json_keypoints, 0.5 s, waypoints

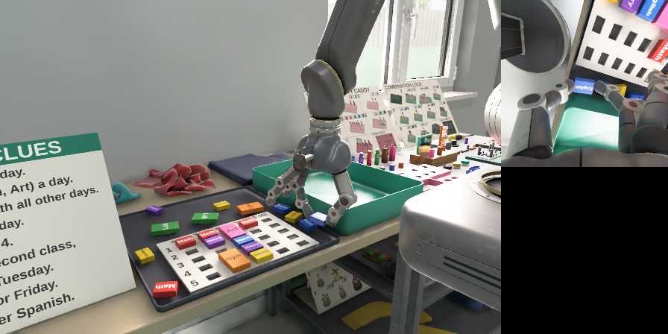R 399 56 73, 5 0 -100, 97 22 5, 34, tips 0 -30 176, 30 113 166, 0 27 178, -30 113 166. Base. Camera -83 562 387, 79 -54 -29, -57 -82 -3
{"arm": {"points": [393.2, 55.7, 192.7, 372.4, 49.6, 71.6, 425.3, 61.5, 74.0], "thumb": [0.0, -30.1, 176.0], "index": [30.3, 112.6, 166.2], "middle": [0.0, 27.4, 178.1], "ring": [-30.3, 112.5, 166.3]}, "base": [0.0, 0.0, 0.000]}

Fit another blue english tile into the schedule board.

{"arm": {"points": [440.6, 109.0, 194.0, 446.3, 96.0, 73.2, 464.9, 130.4, 76.7], "thumb": [0.0, -27.2, 175.4], "index": [30.3, 110.3, 167.8], "middle": [0.0, 22.1, 176.8], "ring": [-30.3, 112.0, 166.2]}, "base": [-0.1, 0.0, 0.000]}
